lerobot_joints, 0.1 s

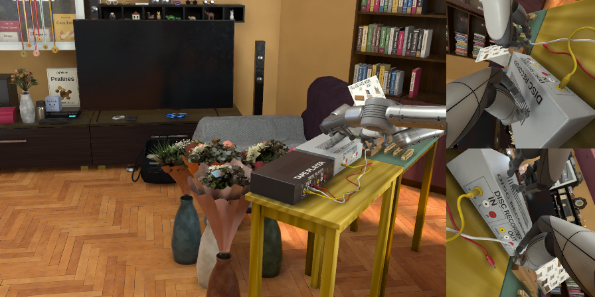R joints 42 48 -62 112 3 -99 56, 649 -303 97, 11 -58 -81, 99 -3 15, 0, tips 17 39 135, 18 62 137, 7 47 72, -11 45 64. L joints 86 13 -101 44 -42 21 92, 777 -173 112, 57 -6 -82, 11 99 0, 7, tips 16 -34 135, 17 -67 135, 6 -47 80, -11 -44 71. Torso joints 706. Base. Camera 10 1738 795, 54 -77 -33, -82 -58 1
{"right_j1.pos": 41.9, "right_j2.pos": 47.9, "right_j3.pos": -61.5, "right_j4.pos": 112.1, "right_j5.pos": 3.3, "right_j6.pos": -98.5, "right_j7.pos": 56.3, "right_grip.pos": 0, "right_thumb_x.pos": 16.6, "right_thumb_y.pos": 38.9, "right_thumb_z.pos": 134.8, "right_index_x.pos": 17.7, "right_index_y.pos": 61.8, "right_index_z.pos": 136.5, "right_middle_x.pos": 7.1, "right_middle_y.pos": 47.1, "right_middle_z.pos": 72.4, "right_ring_x.pos": -10.8, "right_ring_y.pos": 44.6, "right_ring_z.pos": 64.1, "left_j1.pos": 85.5, "left_j2.pos": 13.4, "left_j3.pos": -100.7, "left_j4.pos": 44.4, "left_j5.pos": -42.5, "left_j6.pos": 21.5, "left_j7.pos": 92.2, "left_grip.pos": 7, "left_thumb_x.pos": 15.7, "left_thumb_y.pos": -33.7, "left_thumb_z.pos": 134.7, "left_index_x.pos": 16.9, "left_index_y.pos": -66.8, "left_index_z.pos": 135.3, "left_middle_x.pos": 6.4, "left_middle_y.pos": -47.1, "left_middle_z.pos": 80.0, "left_ring_x.pos": -10.7, "left_ring_y.pos": -43.5, "left_ring_z.pos": 71.3, "t1.pos": 705.6, "forward.pos": 0.0, "left.pos": 0.0, "turn_left.pos": 0.0}

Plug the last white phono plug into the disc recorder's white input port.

{"right_j1.pos": 44.7, "right_j2.pos": 47.0, "right_j3.pos": -61.0, "right_j4.pos": 107.3, "right_j5.pos": 2.3, "right_j6.pos": -95.3, "right_j7.pos": 56.1, "right_grip.pos": 0, "right_thumb_x.pos": 17.8, "right_thumb_y.pos": 45.4, "right_thumb_z.pos": 133.3, "right_index_x.pos": 18.5, "right_index_y.pos": 54.7, "right_index_z.pos": 134.5, "right_middle_x.pos": 7.1, "right_middle_y.pos": 47.2, "right_middle_z.pos": 73.1, "right_ring_x.pos": -10.8, "right_ring_y.pos": 44.5, "right_ring_z.pos": 64.6, "left_j1.pos": 85.6, "left_j2.pos": 13.5, "left_j3.pos": -100.8, "left_j4.pos": 44.5, "left_j5.pos": -42.5, "left_j6.pos": 21.4, "left_j7.pos": 92.3, "left_grip.pos": 7, "left_thumb_x.pos": 16.0, "left_thumb_y.pos": -33.6, "left_thumb_z.pos": 134.7, "left_index_x.pos": 16.7, "left_index_y.pos": -66.8, "left_index_z.pos": 135.4, "left_middle_x.pos": 6.3, "left_middle_y.pos": -47.2, "left_middle_z.pos": 80.2, "left_ring_x.pos": -10.7, "left_ring_y.pos": -43.6, "left_ring_z.pos": 70.7, "t1.pos": 705.7, "forward.pos": 0.0, "left.pos": -0.1, "turn_left.pos": 0.0}
